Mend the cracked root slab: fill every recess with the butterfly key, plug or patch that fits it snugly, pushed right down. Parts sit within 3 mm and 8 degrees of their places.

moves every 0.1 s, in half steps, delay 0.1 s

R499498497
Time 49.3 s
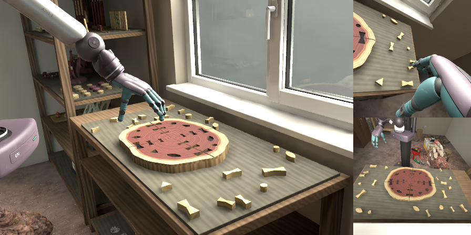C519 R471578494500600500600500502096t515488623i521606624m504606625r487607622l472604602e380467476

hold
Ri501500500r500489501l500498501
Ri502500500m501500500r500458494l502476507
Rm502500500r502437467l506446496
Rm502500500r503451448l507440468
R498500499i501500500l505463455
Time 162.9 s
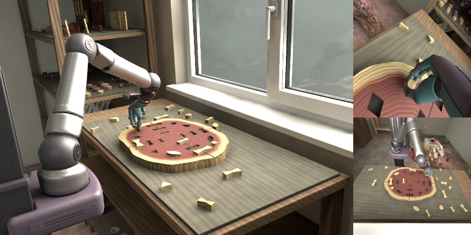C519 R449629618499600498437501578014t516534625i521563625m505563625r490540566l479539559e422533541

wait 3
R501498496
hold
hold
R501502498498500499500
R501504498
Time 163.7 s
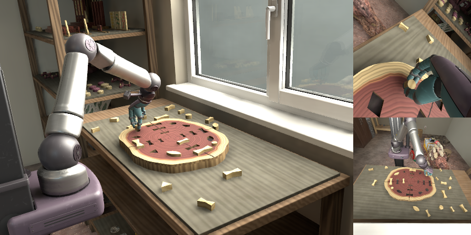C519 R450629618499600498437501578014t516534625i521563625m505563625r490540566l479539559e422533541

R500506500499498497500
hold
R499502497
R499500497500500500500
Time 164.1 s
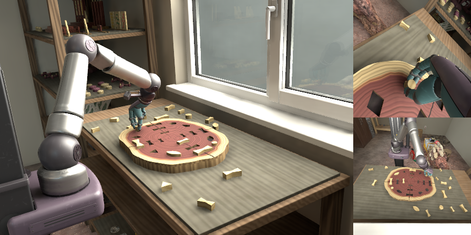C519 R450630618500600497437502577014t516534625i521563625m505563625r490540566l479539559e422534542

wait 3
R498500499
hold
R498502499
R499504497
R499506497
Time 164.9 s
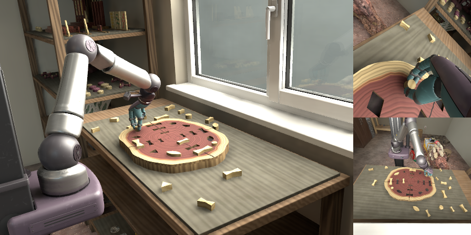C519 R450630619500600497437502577014t516534625i521563625m505563625r490540566l479539559e422534542

R499508497
R499510497
hold
hold
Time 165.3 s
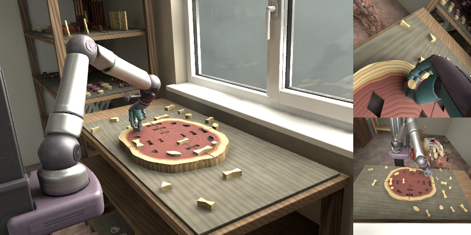C519 R449631619500600497437502577014t516534625i521563625m505563625r490540566l479539559e422534543

Rt498503499i500499500m499499501
Rt498504500i500498501m498499502
Rt498506499i501497501m497498502
Rt499510498i501495500m498497501
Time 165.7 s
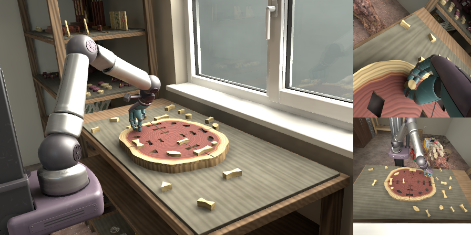C519 R449632619499600497437502577016t515532625i521563626m504563626r490540566l479539559e422534543

R501504496t500505499i500498499m500499500
R503500497t500500499i499501499m501501499
R503498497t500498499i499503499m501503499
Rt500496500i499505500m501505500
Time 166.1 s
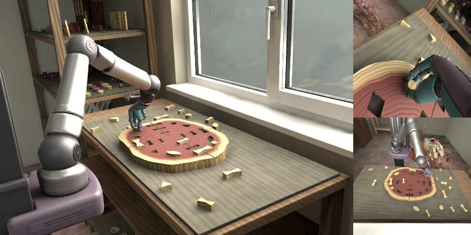C519 R449632619499600497437502577016t515532625i522563626m503563626r490540566l479539559e422534543

R501486498t500488500i500511500m501511500
R499470497t500486500i501516500m502513500
R507462492503500497500t500490499i502509499m502508499
R521464484508500494500i502502500m502503500
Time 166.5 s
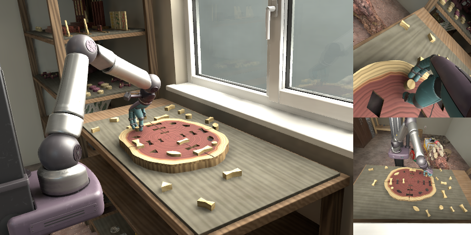C519 R450630619500600497437502577038t515521625i521575626m504574626r490540566l479539559e422534542

R533478478512500491500i502498500
R536492477512500491500i501498500
R530502481509500493500
R517508487
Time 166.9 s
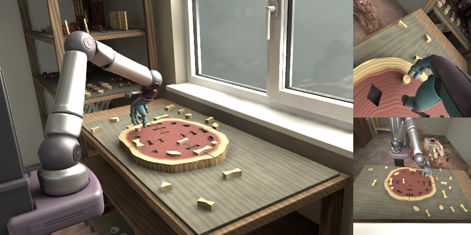C519 R455626616504600503437500577045t515517624i524577625m506577625r490540566l479539559e423531538

R506514494503500497500
R501520496
R499526497
R499538497
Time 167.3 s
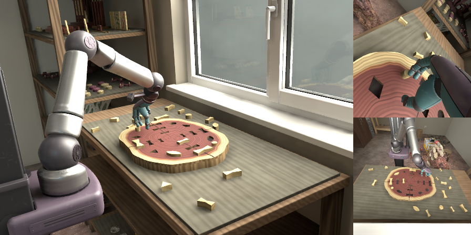C519 R456628615505600505437500577044t515517624i524576625m506577625r490540566l479539559e423531538

R499540497
R501534496
Ri500503502
hold
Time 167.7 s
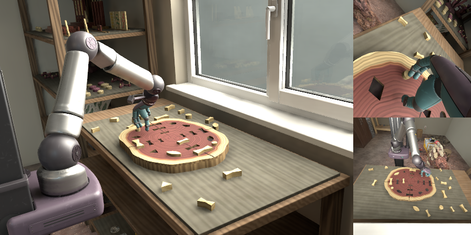C519 R456629616504600507437497577043t515517624i523574624m506577625r490540566l479539559e424532539

Ri501504502
Ri501505502
R502526494t500505500i501499502m500495500
R502508494i500498501
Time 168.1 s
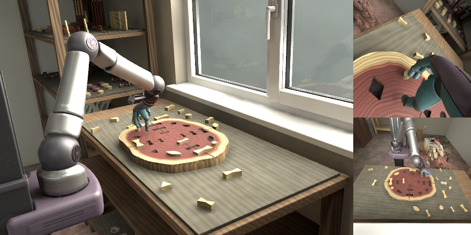C519 R456629616503600507437496577043t515517624i524574624m506576625r490540566l479539559e425532539

R501490496i500497501m500495500
R497482503493498495500t500504501i500496501m500495500
R488476515495496496500t500504500m500496500
R475476536496490499500t500504500i500496500
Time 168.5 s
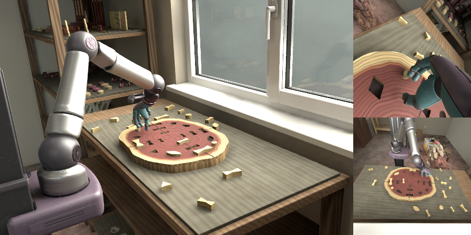C519 R456629616504600505437499577034t515522624i524572626m506570626r490540566l479539559e424531539

R464482555497486501500t501509498i500494499m500495499
R450490582497480503500t500501500i500498500m500499500
R439496601496476505500t500499500
R436500609496474505500
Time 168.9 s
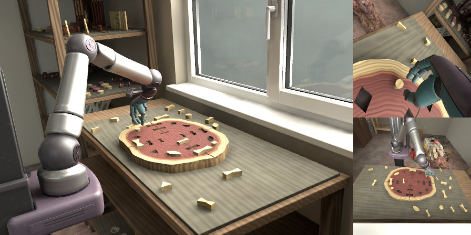C519 R450626626503600503430500572023t515528624i524566625m506566625r490540566l479539559e422537545

R437506605497474503500m500501500
R445512589497476503500
R453520572497480503500
R467526550
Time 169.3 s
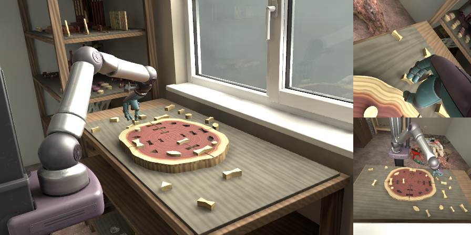C519 R441627641501600501421501562026t515526624i524567626m506567625r490540566l479539559e423547554

R480528531499492502500
R490524516
R496518505
hold
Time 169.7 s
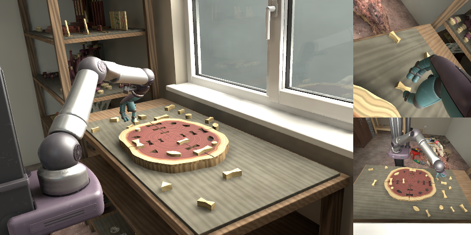C519 R437631648500600499418501557026t515526624i524567626m506567625r490540566l479539559e424555559

hold
hold
hold
R499510497t500504500i500494500m500495500
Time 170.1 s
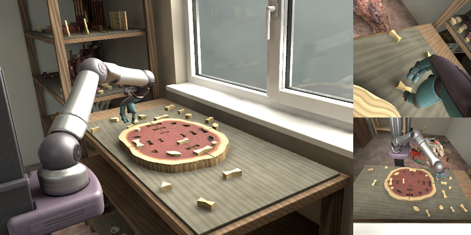C519 R436632648500600500418500557026t515526624i524567626m506567625r490540566l479539559e424556560

R499520497
R499530497t500504500i500493499m500495500
R498530499t500504500i500493499m500495500
R498524499m500495500
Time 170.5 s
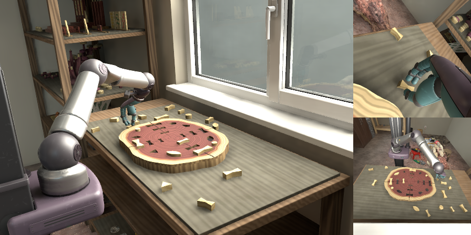C519 R436636648500600500418500557015t515530624i524560625m506562625r490540566l479539559e424557560

R499516497t500503500i500496500m500495500
R499510497t500504500i500496500m500495500
Ri500496500m500495500
Rt499500500i499500500m500499500
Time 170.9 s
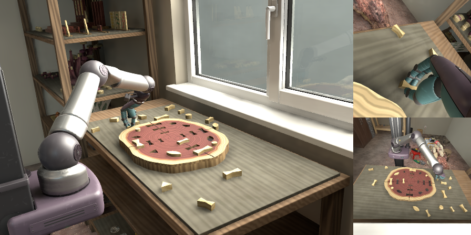C519 R436639649500600500418500557006t515533625i524554626m506555626r490540566l479539559e424558561

Rt501508498i499497499m500497498r500500499
R501498498t502517494i498494497m499494496r500500497l501501498
Rt503522492i498491496m499491495
Rt502520492i498491496r500500497l501500497
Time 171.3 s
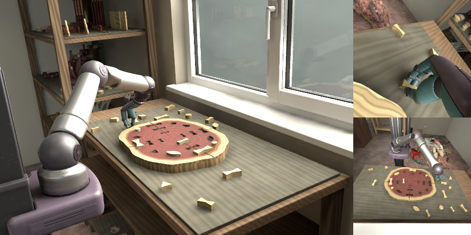C519 R436639649500600500418500557004t515535624i523554625m506555625r490540564l479539558e424558561

Ri498489496m500490496r500500497l500500498
Rm500490495l500500498
Rt502519493r500500497l500500498
R499484497
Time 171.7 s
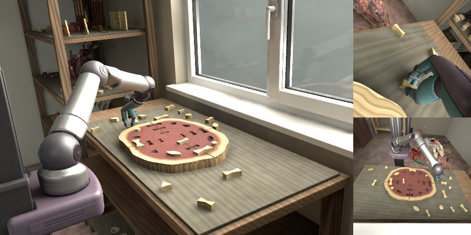C519 R436639649500600500418500557003t515536624i523554625m507554625r490540561l479540555e424559561

R499462497r500501497l500501498
R502436494502502501500
R509420486502504501500
R522424474500508500500r500501499l500501498
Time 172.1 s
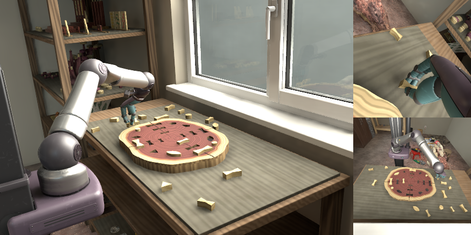C519 R436633648500600500418500557003t515536624i523554625m507554625r490541558l478540553e424557560

R539440461500512500500
R558462444499518502500
R575478427501524503500i498490496r499501499e518444455
R588490414501530503500e522444450
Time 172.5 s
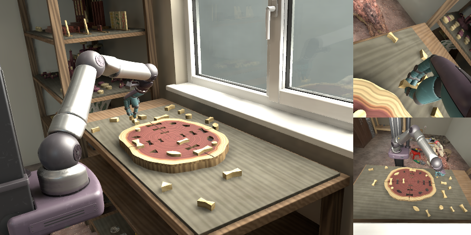C519 R445624641499600500424499564003t515536624i523554625m507554625r490542557l478541551e425547554

R596496409501532503500
R597498407501532503500
R597498405501532503500
R594500408501532503500
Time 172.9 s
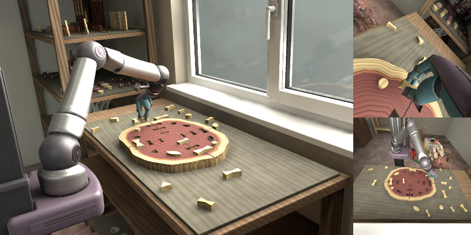C519 R459623628498600501435497576003t515536624i523554625m507554625r490542556l478541551e428540547

R589502411501530503500
R579506422502526501500
R568512433500522500500
R550518450500516500500
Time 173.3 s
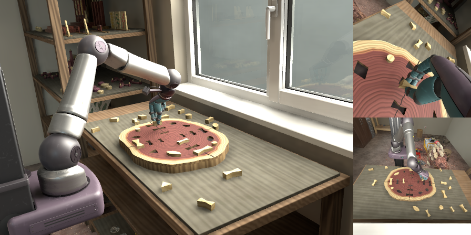C519 R473624615497600503448496586003t515536624i523554625m507554625r490542556l478541551e431535541

R533522467500510500500
R520522480500506500500
R510518489
hold
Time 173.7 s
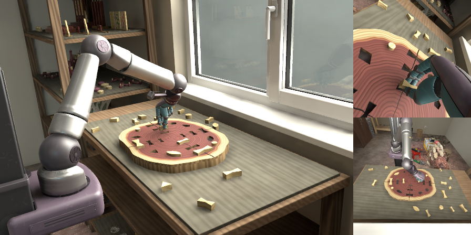C519 R479628610497600503454496589003t515536624i523554625m507554625r490542556l478541551e434535540

hold
R499500497
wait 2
R500500500502504501500
R500502500504506501500
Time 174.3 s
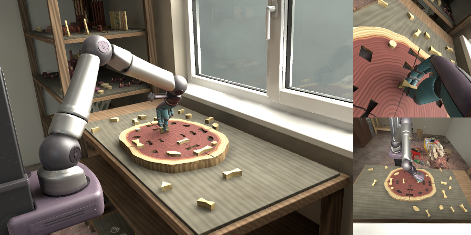C519 R479629609497600503454496589003t515536624i523554625m507554625r490542556l478541551e435535540

R500504500
R501506498504504501500
R499508497
R499512497
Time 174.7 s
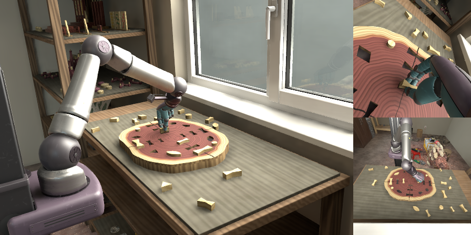C519 R479630610496600505457494590003t515536624i523554625m507554625r490542556l478541551e435535540

R499516497
R499520497
R499518497
hold
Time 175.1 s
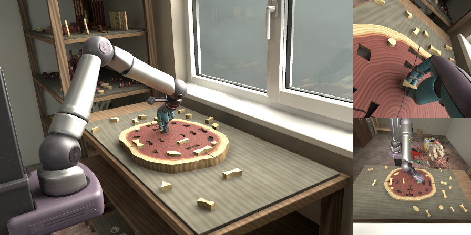C519 R479632610496600505457493590003t515536624i523554625m507554625r490542556l478541551e435536540

hold
R499506497t502515495i499493497m499493496r500501500
R499500497t500505499i500498499m499497499
R499498497t500499500i500501500m500501500r500499500
R499494497t500497500i500503500m500503500r500499500
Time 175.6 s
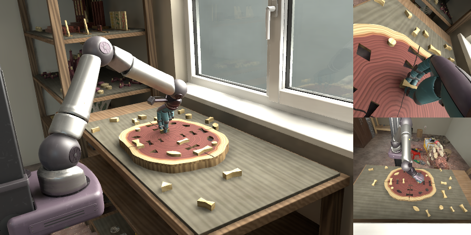C519 R479632610496600505457494590005t515535624i524555625m507555625r490543556l478541551e435536541

R499482496t500495500i500505500m500505500
R499470496500500500500t500483500i500517500m500518500r500500503l500500503
R504466489498500499500t500487500m500515500r500499504l500499503
R507470479497500497500t500493500r500499507l501498506
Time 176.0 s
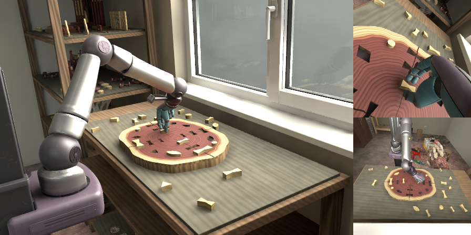C519 R479629610496600505457494590028t515524624i524566626m507568626r490541558l478541553e435535540

R513482471493500495500m499502500
R516492466494500494500r500500504l500500503
R515500469494500494500r500500502l500500502
R511506476r500500502
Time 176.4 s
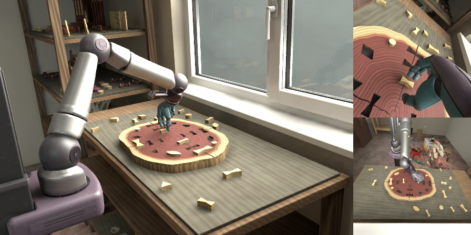C519 R482626605499600502457498590037t515521624i524573625m506573625r490541564l478540558e434533538

R505508485
R503510492l501500501
R501514496
R499518497
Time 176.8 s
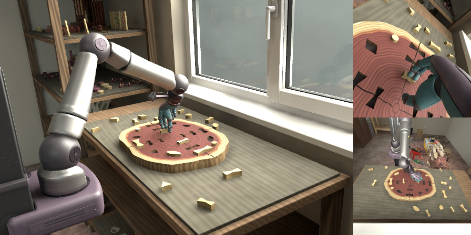C519 R483628603500600500457500590037t515521624i524573625m506573625r490540566l479539559e434533538

R498528499
R498536499m500501500
R499534497m500502500
Ri500503501m500503501
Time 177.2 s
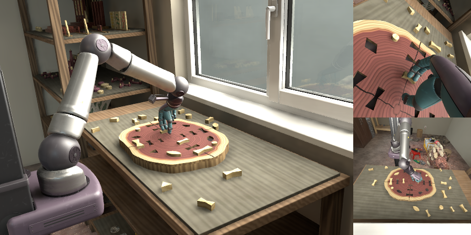C519 R483630604499600502457498590034t515521624i524570624m506570624r490541566l479539560e435534539

Ri500504502m500504502
Ri500505502m500505502
hold
Ri500506502m501506502
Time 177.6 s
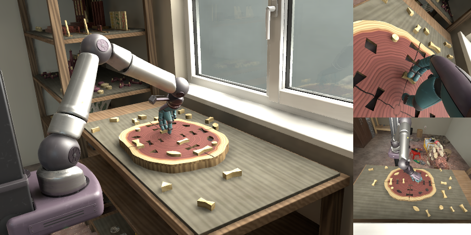C519 R483630604499600503457496590035t515521624i524570624m506570624r490541566l479539560e435534538

R499518496492500497500t500505500i500500502m500498502
R499498496i500499501m500497501
R494484498t500505500i500498501
R487478502494498498500i500500501m500499500
R468474512t500509498i499496499m500496499r500500498l500500498
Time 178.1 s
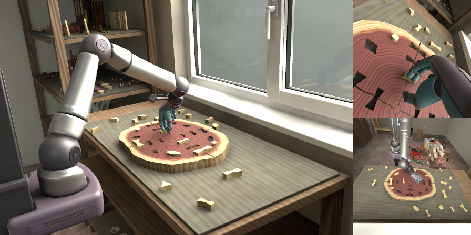C519 R482629604499600501457499590028t515526624i524569625m506568625r490541566l479539560e434534538

R447478524499494497500t501516496i499492498m500492498r500500497
R423486536501492498500t500498500i500499500m500501500r500500501l500500501
R400494549500490500500t499492502m500503501r500500502
R382496558500490500500
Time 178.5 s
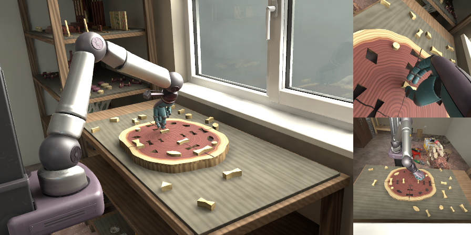C519 R476626607500600500454500589013t516536622i523564624m506563624r490540564l479539558e430532538

R372498563500488500500
R369498564500488500500
R369498564500488500500
R371498565500488500500
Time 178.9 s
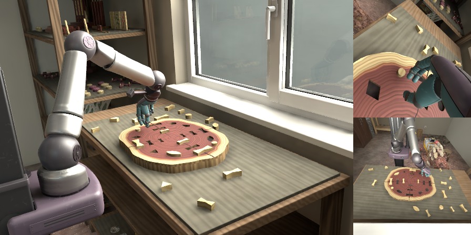C519 R453626618500600500448500586026t515526624i523567625m506567625r490541566l479539560e419531539

R369498564502488501500
R369498564502488501500
R369498564502488501500
R371498565500488500500
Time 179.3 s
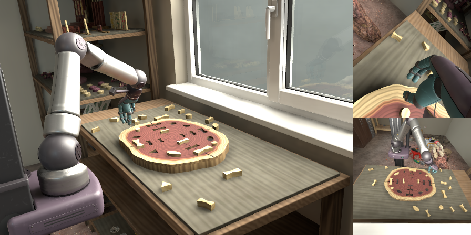C519 R432626629500600500442500582026t515526624i523567625m506567625r490541566l479539560e411533541

R369500564500488500500
R374500563500488500500
R379502559502490501500
R392508553502490501500
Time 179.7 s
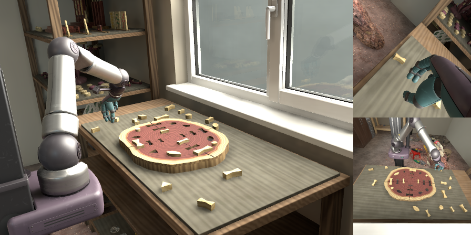C519 R414626638500600499438501578026t515526624i523567625m506567625r490541566l479539560e405536545

R408516544502492501500e474532527
R431522533
R455526520500496500500
R473526511
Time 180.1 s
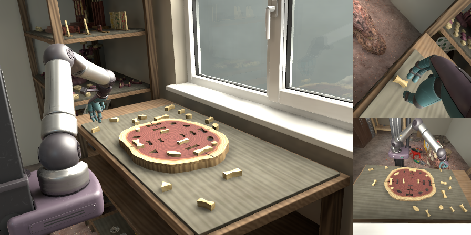C519 R397629647500600500434500575026t515526624i523567625m506567625r490541566l479539560e399542550

R486522504
R496514501502500501500
hold
hold
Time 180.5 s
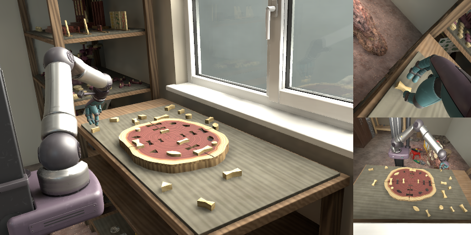C519 R394632648500600500433500574026t515526624i523567625m506567625r490541566l479539560e399544551

hold
hold
R499508497t500506500i500495500m500496500
R499520497
R499530497t500505500i500495500m500495500
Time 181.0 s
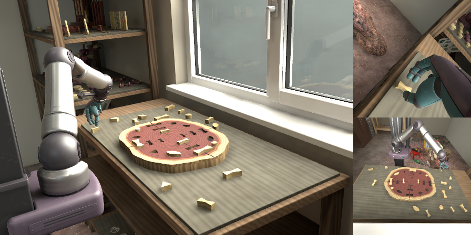C519 R394633648500600500433500574024t515527624i523566625m506566625r490541566l479539560e399544551

R500532500t500505500i500495500m500495500
R501526498t500504500i500495500m500496500
R501518498t500504500i500495500m500495500
R499508497t500505500i500495500m500495500
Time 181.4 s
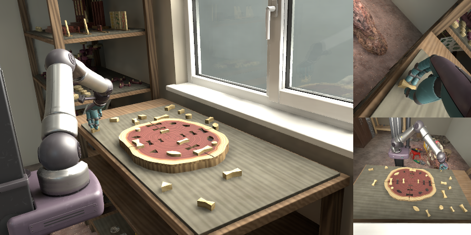C519 R394638648500600500433500574009t515535624i523558626m506559625r490541566l479539560e399546553

Rt500503500i500494500m500495500
Rt501505498i500498499m500499499l500500499
Rt502514495i499495497m500496497r500500497l500500498
Rt503522491i498492496m499493495l501500497
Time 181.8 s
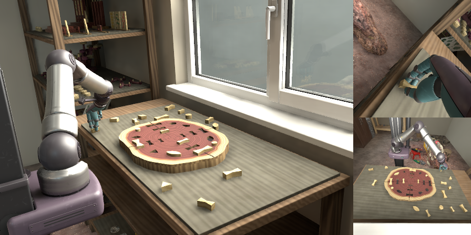C519 R394639648500600500433500574006t515535625i524555626m506557626r490541566l479539560e399546553

Ri498490496m499491496r500500497
Rt502520492i498489496r500500497l501501497
Rr500500497
Rr500500497l500500498
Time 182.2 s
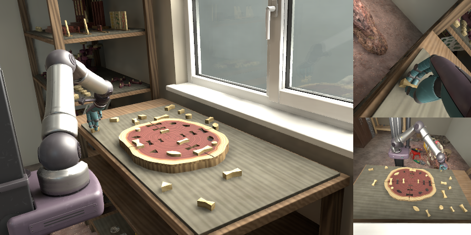C519 R394639648500600500433500574004t515538624i524556625m506557625r490540562l479540556e399546553

Rt503520492m500490495r500500497l500500498
R501484498
R501462498r500501497l500501498
R503436497500502500500
